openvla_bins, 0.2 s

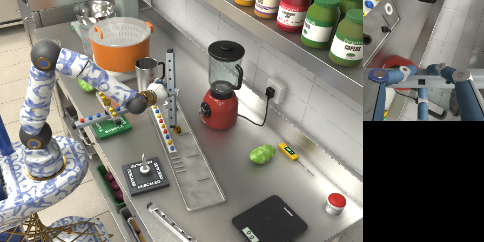R -53 -129 1493, 41 -28 87, 45 -77 -46, 30, tips 0 -22 144, 16 6 144, -27 14 146. Base. Camera 1107, 2 -76 -65

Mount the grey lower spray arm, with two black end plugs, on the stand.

114 158 103 81 119 121 28 128 128 128 128 129 128 128 128 128 128 128 128
